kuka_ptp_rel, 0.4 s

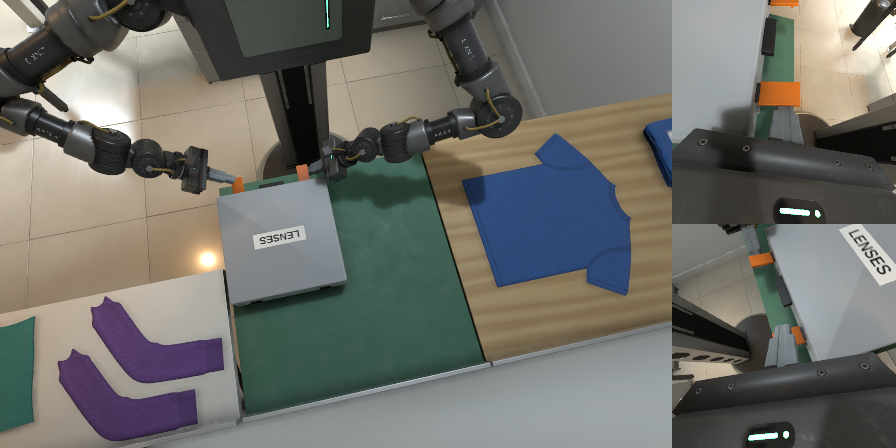R joints 38 78 -92 133 -17 -5 -144, 264 -237 95, 13 73 -67, 98 -18 0, 0. L joints 50 31 -108 118 -16 -19 -136, 262 -21 35, -11 -78 -62, -99 13 1, 0. Torso joints 810. Base. Camera 731 -36 1008, -29 6 -96, 22 97 -1

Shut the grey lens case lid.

R: PTP_REL {A1 -1.66, A2 -0.97, A3 -0.62, A4 -1.64, A5 1.58, A6 0.14, A7 -1.87}
L: PTP_REL {A1 -1.28, A2 -0.26, A3 -0.22, A4 -1.96, A5 0.89, A6 0.99, A7 -1.67}
